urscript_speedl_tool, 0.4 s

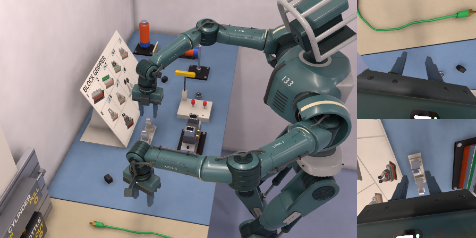R -99 1055 1189, 0 100 0, 98 0 -20, 42. L -95 1070 795, 1 100 0, -84 1 55, 46. Base. Camera 1161, 1 67 74, 100 -2 0

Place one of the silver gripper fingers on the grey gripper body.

speedl(in_tool([0.002, 0.000, 0.033, 0.00, -0.02, -0.02]), a=5) # right
rq_move(158) # right
speedl(in_tool([0.000, 0.000, 0.000, 0.00, 0.00, 0.00]), a=5) # left
rq_move(149) # left
set_base([0.000, 0.000, 0.000])
